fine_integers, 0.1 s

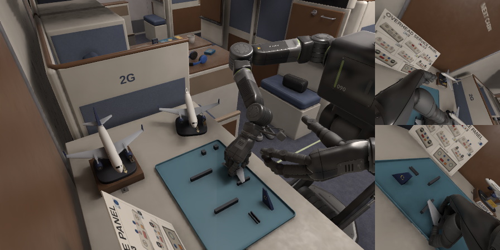R 527 -23 11, 3 1 -100, 95 32 3, 21, tips 16 21 107, 17 70 108, 6 44 74, -10 40 67, -21 39 60. L 592 194 366, 7 -98 -16, -93 -13 34, 96, tips 15 12 123, 21 -106 124, 4 -106 125, -13 -107 122, -28 -104 102. Base. Camera 928 464 694, -31 -73 -60, -91 41 -3
52650,-2304,1149,18244,25358,414,2121,1618,2063,10657,1691,7006,10801,626,4361,7420,-955,4047,6653,-2118,3897,5976,59188,19446,36562,15388,-9938,9373,9600,1505,1202,12308,2111,-10565,12424,396,-10618,12530,-1255,-10691,12154,-2814,-10437,10222,0,0,0

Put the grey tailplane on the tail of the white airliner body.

52669,-2294,1434,18246,25359,405,1765,1619,2292,10531,1702,6762,10659,626,4361,7122,-955,4047,6355,-2070,3897,5669,59209,19460,36551,15394,-9956,9381,9600,1502,1195,12310,2112,-10563,12425,396,-10616,12531,-1257,-10692,12153,-2815,-10436,10223,2,4,1
